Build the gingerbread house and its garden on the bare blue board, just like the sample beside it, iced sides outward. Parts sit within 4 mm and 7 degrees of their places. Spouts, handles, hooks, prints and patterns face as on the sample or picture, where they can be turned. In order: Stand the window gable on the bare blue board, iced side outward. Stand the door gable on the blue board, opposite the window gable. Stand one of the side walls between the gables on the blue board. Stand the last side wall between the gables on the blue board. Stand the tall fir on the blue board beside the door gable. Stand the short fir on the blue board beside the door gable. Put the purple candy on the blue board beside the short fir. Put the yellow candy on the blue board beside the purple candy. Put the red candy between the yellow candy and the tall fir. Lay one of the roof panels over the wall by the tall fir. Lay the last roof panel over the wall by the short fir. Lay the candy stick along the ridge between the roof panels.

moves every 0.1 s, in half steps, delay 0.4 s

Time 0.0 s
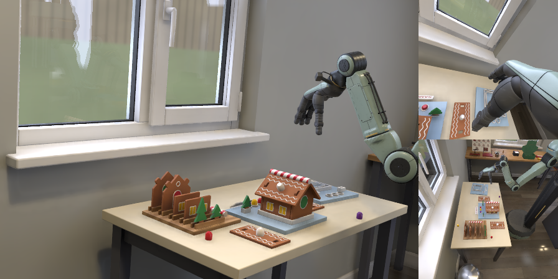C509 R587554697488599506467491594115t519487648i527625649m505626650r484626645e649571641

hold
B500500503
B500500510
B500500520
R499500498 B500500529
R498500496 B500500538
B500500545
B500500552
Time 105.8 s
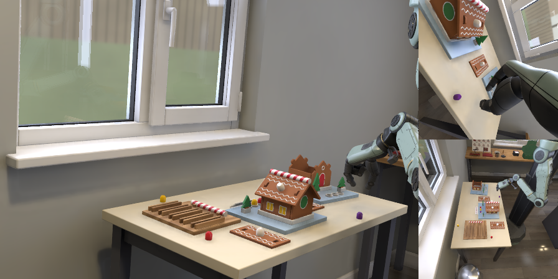C509 R629597672522589541413499548015t519532649i521580650m508553590r487548580e639561553

R500518500
R498512501
R500508500
R500506500
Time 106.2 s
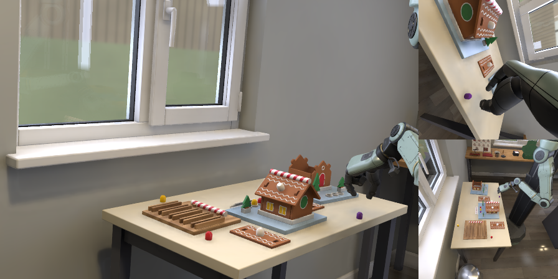C509 R629603669523587543412500547016t519532649i521580650m508553590r487548580e639558548

R500504500
R500504500
hold
hold
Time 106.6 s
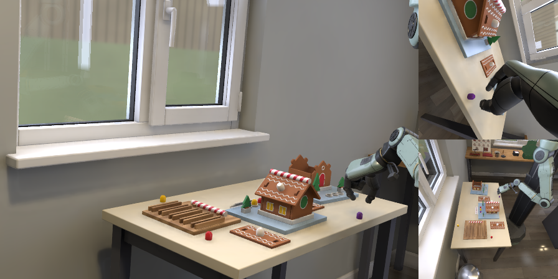C509 R629605669523587543412500547016t519532649i521580650m508553590r487548580e639558548

hold
R502512499
R504524500
R504528500
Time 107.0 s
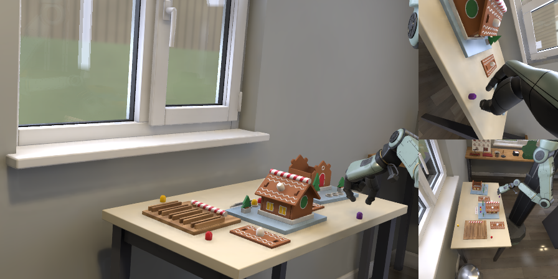C509 R629606669523587543412500547016t519532649i521580650m508553590r487548580e639558548

R502530499
R502530499
R500530500
R501524502
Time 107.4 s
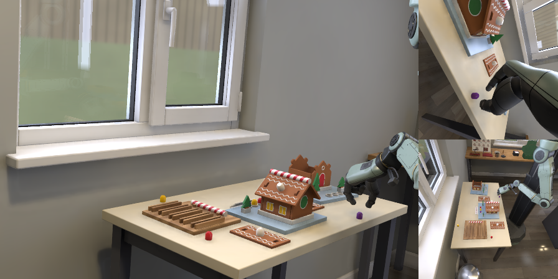C509 R630610669523587543412500547016t519532649i521580650m508553590r487548580e638558548

R500520500
R500510500
hold
hold
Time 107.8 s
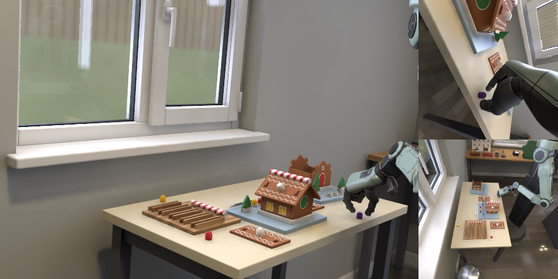C509 R630616669523587543412500547016t519532649i521580650m508553590r487548580e637558548

R500500500t500505500i500498501
Rt500506500i500497501
Rt500506500i500495500
Rt500505500i501493500
Rt500505500i501493500
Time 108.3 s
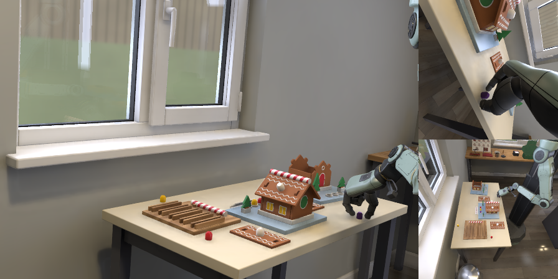C509 R630618669523587543412500547015t519533649i521580650m508553590r487548580e637558548

Rt500502500i500496500
Rt500504498i500495498m500500499r500500499
Rt501509497i501492497m501499496r500500497
Rt502513496i502489496r500500496
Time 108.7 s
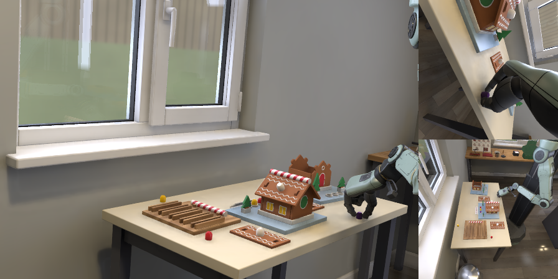C509 R630618669523587543412500547005t519539649i521574651m507553590r487548580e637558548

Rm500500496
R500494500i502489497m500500496r500500497
R500482500t501512497m500500496r500500497
R503478507m500500496r500500497
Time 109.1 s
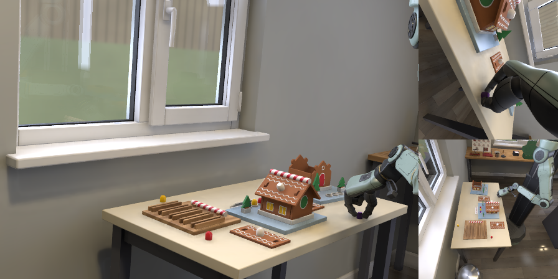C509 R630618669523587543412500547004t519539648i521572650m508552587r487548577e637558548

R509482518m500500496r500501497
R514484538m500500496r500501497
R520484561500502500500
R522484583500504500500t502511497i501488496m500501497r500501497
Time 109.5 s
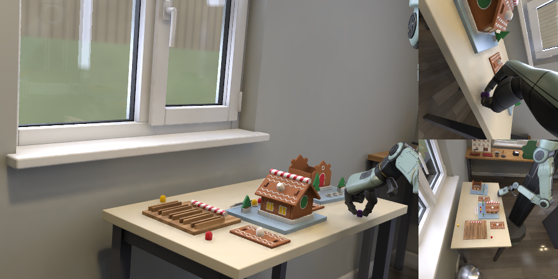C509 R630615669523587543412500547003t519540648i522573650m508552582r487548573e637558549

R517482596498506501500
R499478600501506502500
R480474601500506500500m500501499r500502499
R467476598500506500500
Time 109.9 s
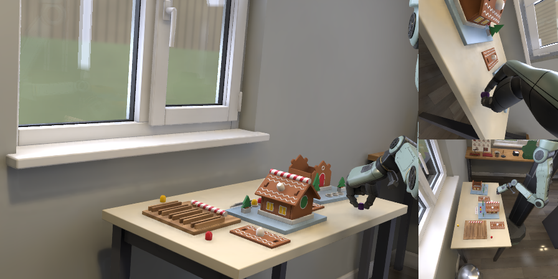C509 R634612682524587543413500549004t519540648i521573650m508553578r487550570e636565562

R465478599501506502500
R475484596503506501500
R488494590502504499500
R497506577500504500500
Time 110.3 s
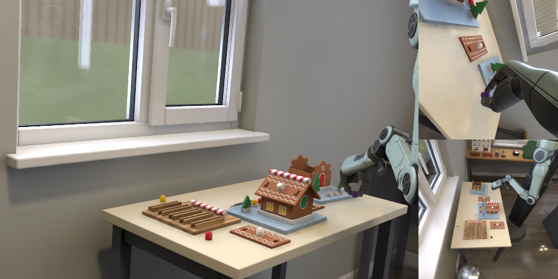C509 R632607701525588541415500552004t519540649i521572650m508554576r487551568e641572579

R503514561
R506518541
R504518522
R502516508
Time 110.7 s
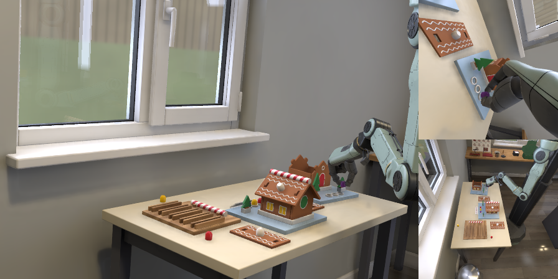C509 R628605723527588540417501556004t519540649i521572650m508554576r487552568e643575604

R501512502
R502510499
R500508500
R500504500
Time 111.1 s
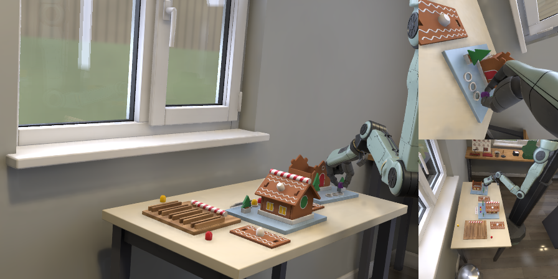C509 R629609730527588540417500556004t519540649i521572650m508554576r487552568e643575610

hold
hold
R499500498
R500502496501502502500
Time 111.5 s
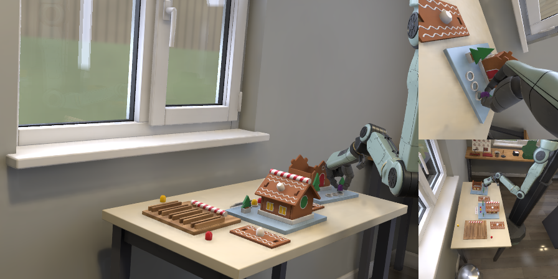C509 R629611730527588540417500556004t519540649i521572650m508554576r487552568e643575609

R503506496
R502508499
R500510500
R499512498
R499512498
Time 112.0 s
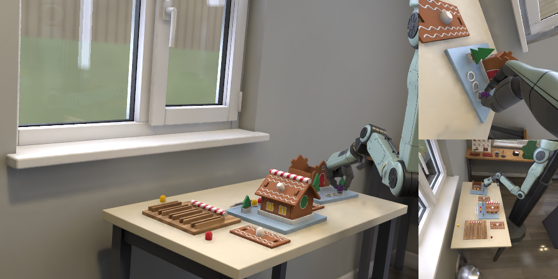C509 R629611729527588540418499557004t519540649i521572650m508554576r487552568e643575608

R500510500
R500508500
hold
R499502498
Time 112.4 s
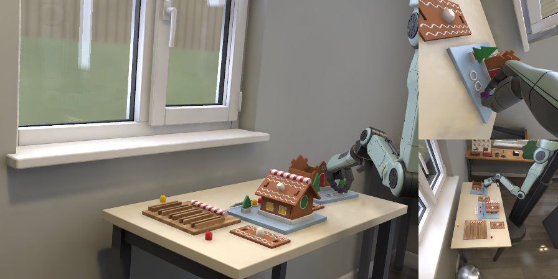C509 R629614729527588540418499557004t519540649i521572650m508554576r487552568e643575608

hold
hold
Rt501506499i501494499
Rt501500500i500499500
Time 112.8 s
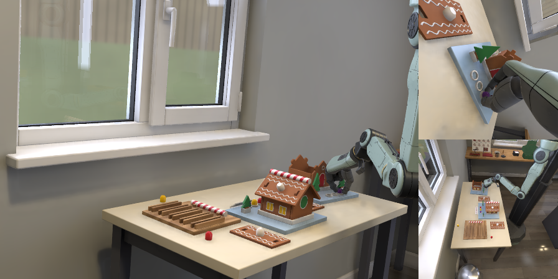C509 R629615729527588540418499557004t519540649i521572650m508554576r487552568e643575608

Rt500499500i500501500
hold
Rt500499500i500501500
Ri500501500
Rt500495500i499505500m500500501r500500501
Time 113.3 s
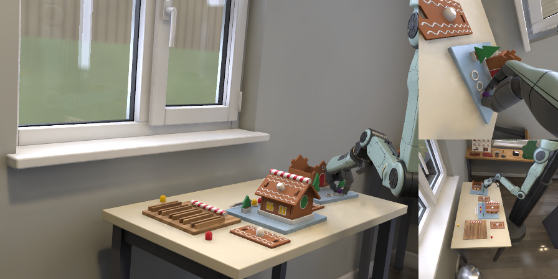C509 R629615729527588540418499557006t519539649i521573651m508554576r487552568e643575608

Rt500494500i499508499m500501504r500498505
Ri499508499m500498508r500497508
Ri500503500m500498509r500497508
Rt501499500r500499506
